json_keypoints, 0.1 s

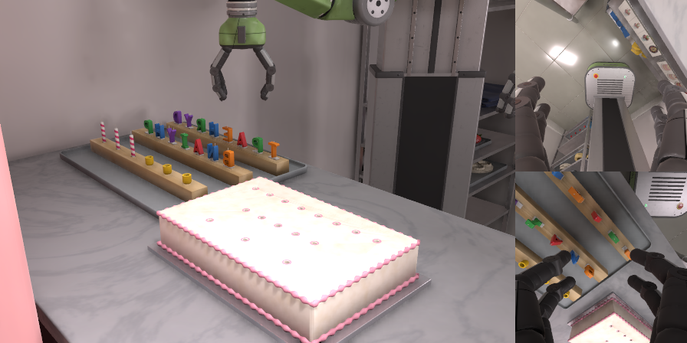R 228 -456 171, 2 0 -100, -4 100 0, 69, tips 18 -43 147, 18 42 147, -18 42 147, -18 -42 147. L 379 88 174, 0 0 -100, 0 -100 0, 126, tips 18 74 147, 18 -74 147, -18 -74 147, -18 74 147. Base. Camera 1308 -376 414, -93 -5 -36, -4 100 -1
{"right": {"points": [225.4, -455.9, 291.0, 229.6, -500.0, 171.0, 226.0, -411.5, 171.1], "thumb": [18.4, -42.6, 146.8], "index": [18.4, 42.0, 146.8], "middle": [-18.4, 42.0, 146.8], "ring": [-18.4, -42.0, 146.8]}, "left": {"points": [379.0, 88.0, 294.2, 378.9, 14.9, 174.2, 378.9, 161.0, 174.1], "thumb": [18.4, 74.0, 146.6], "index": [18.4, -74.1, 146.5], "middle": [-18.4, -74.1, 146.5], "ring": [-18.4, 74.1, 146.5]}, "base": [0.0, 0.0, 0.000]}

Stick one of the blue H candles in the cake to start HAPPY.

{"right": {"points": [200.4, -492.6, 281.0, 214.8, -523.4, 161.4, 203.7, -458.9, 161.3], "thumb": [18.4, -30.2, 146.8], "index": [18.4, 29.5, 146.8], "middle": [-18.4, 29.5, 146.8], "ring": [-18.4, -29.5, 146.8]}, "left": {"points": [378.4, 87.6, 294.5, 378.4, 14.6, 174.4, 378.5, 160.7, 174.5]}, "base": [0.2, 0.1, 0.001]}
